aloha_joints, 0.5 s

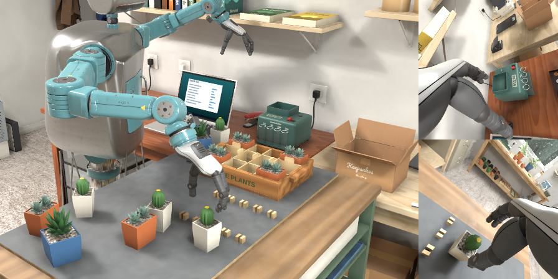R joints 92 86 -84 79 70 -58 34, 483 -652 140, 0 0 -100, 81 -58 0, 77, tips 15 1 124, 21 93 125, 4 93 125. L joints 93 82 -60 114 80 -82 32, 468 400 264, 0 0 -100, -100 0 0, 96, tips 15 12 123, 21 -106 124, 4 -106 125. Torso joints 298. Base. Camera 611 -1666 695, -11 92 -37, 99 12 1
[1.619, 1.423, -1.050, 1.991, 1.393, -1.424, 0.550, 1.00, 0.015, 0.012, 0.123, 0.021, -0.106, 0.124, 0.004, -0.106, 0.125, 1.609, 1.504, -1.474, 1.380, 1.215, -1.012, 0.598, 0.80, 0.015, 0.001, 0.124, 0.021, 0.093, 0.125, 0.004, 0.093, 0.125, 0.298, 0.000, 0.000, 0.000]

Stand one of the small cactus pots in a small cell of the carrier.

[1.619, 1.424, -1.050, 1.991, 1.393, -1.424, 0.550, 1.00, 0.015, 0.012, 0.123, 0.021, -0.106, 0.124, 0.004, -0.106, 0.125, 1.479, 1.479, -1.537, 1.344, 1.210, -0.831, 0.666, 0.64, 0.015, 0.011, 0.124, 0.021, 0.084, 0.125, 0.004, 0.086, 0.125, 0.298, 0.000, 0.000, 0.000]
